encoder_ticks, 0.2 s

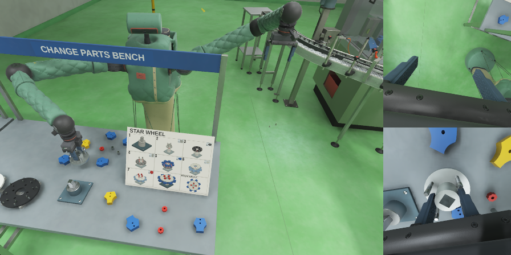R joints 102 51 -106 107 -85 82 145, 754 -259 82, 0 0 -100, -100 1 0, 43. L joints 35 119 -11 98 119 -111 2, 418 738 514, 0 0 -100, 0 -100 0, 110. Torso joints 584. Base. Camera 1503 353 970, -75 -2 -66, -5 100 3
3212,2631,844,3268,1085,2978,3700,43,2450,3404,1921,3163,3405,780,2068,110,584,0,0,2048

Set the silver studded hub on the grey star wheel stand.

3227,2593,863,3201,1115,3007,3533,33,2448,3404,1923,3163,3405,780,2068,110,584,0,0,2048
